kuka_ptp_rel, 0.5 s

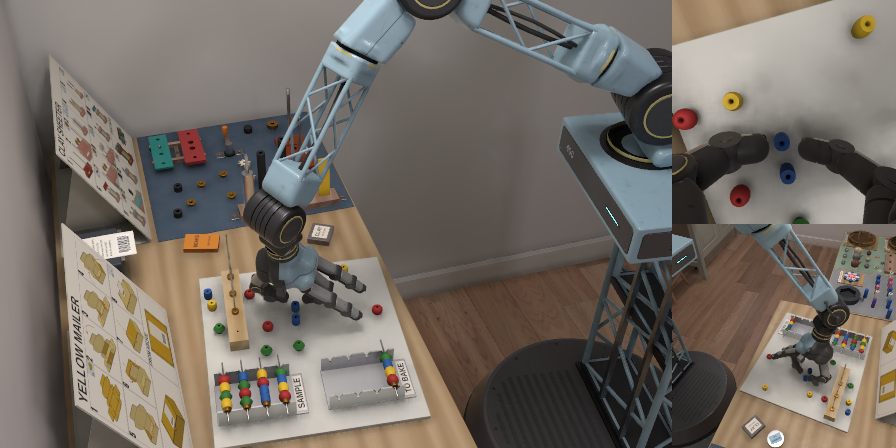R joints 6 57 18 94 -40 48 -125, 727 20 36, -13 -24 -96, -95 31 6, 25, tips 0 -26 158, 30 124 157, 0 23 160, -30 124 157. Torso joints 585. Camera 841 1237 1228, -12 -76 -63, -99 16 0

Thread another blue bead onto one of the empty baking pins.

PTP_REL {A1 -0.22, A2 0.80, A3 -0.25, A4 -0.38, A5 -0.23, A6 -0.40, A7 0.23}
